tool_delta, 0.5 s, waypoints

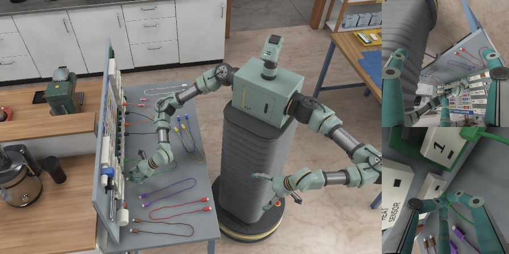R -363 1410 918, -78 62 -11, 62 78 8, 5, tips 0 -4 140, 14 3 144, -13 3 145. L 285 1205 710, -41 85 34, -23 27 -94, 142, tips 0 82 147, 71 -41 147, -71 -41 147. Base. Camera 1491, -3 74 67, 100 4 0

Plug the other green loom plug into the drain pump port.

R500487514499500501511t500509495i465490473m534490474 L500500500500500500500
